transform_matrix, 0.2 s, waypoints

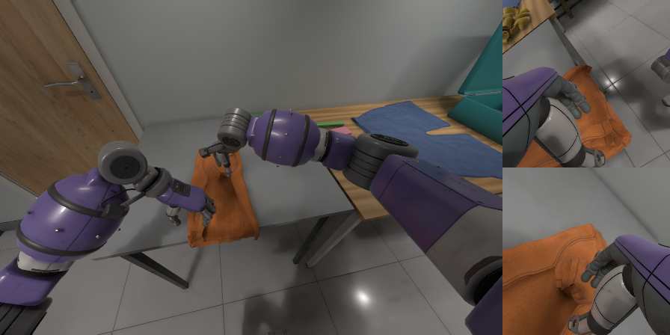R 571 -3 866, -9 -3 -100, 94 32 -9, 48, tips 15 15 125, 21 79 126, 4 79 126, -13 79 122. L 400 101 861, -4 17 -98, 6 98 17, 54, tips 15 -13 124, 21 -81 125, 4 -82 125, -13 -82 122. Base. Head -11 47. Camera 173 -16 1284, 67 -14 -73, -20 -98 0
right matrix: -0.323 0.943 -0.086 0.571 0.946 0.321 -0.033 -0.003 -0.004 -0.092 -0.996 0.866; gripper: 0.048; thumb: 0.015 0.015 0.125; index: 0.021 0.079 0.126; middle: 0.004 0.079 0.126; ring: -0.013 0.079 0.122
left matrix: -0.997 0.058 -0.041 0.400 0.050 0.984 0.173 0.101 0.050 0.171 -0.984 0.861; gripper: 0.054; thumb: 0.015 -0.013 0.124; index: 0.021 -0.081 0.125; middle: 0.004 -0.082 0.125; ring: -0.013 -0.082 0.122
base: 0.000 0.000 0.000
head: -0.199 0.821

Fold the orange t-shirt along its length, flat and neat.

right matrix: -0.436 0.896 -0.090 0.555 0.900 0.434 -0.042 -0.010 0.001 -0.100 -0.995 0.868; gripper: 0.052; thumb: 0.015 0.013 0.125; index: 0.021 0.081 0.126; middle: 0.004 0.080 0.126; ring: -0.013 0.080 0.122
left matrix: -0.997 0.059 -0.042 0.400 0.051 0.983 0.174 0.103 0.052 0.172 -0.984 0.864; gripper: 0.055; thumb: 0.015 -0.012 0.124; index: 0.021 -0.082 0.125
head: -0.197 0.821
